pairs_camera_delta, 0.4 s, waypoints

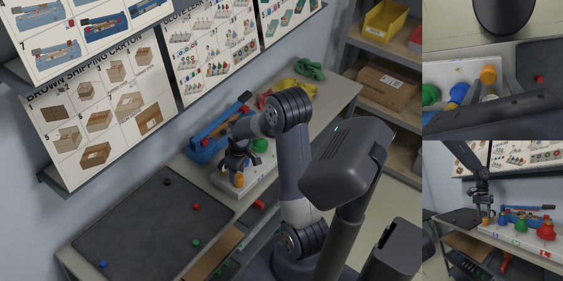R 92 122 1530, 0 71 71, -51 61 -61, 53. Base. Camera 2114, 0 -70 -71

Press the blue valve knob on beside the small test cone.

position x=-50 y=-7 z=-78 rotation rx=-0.2 ry=-16.5 rz=-16.6 grip=-16 | base forward=+0 left=+0 turn_left=+0.0
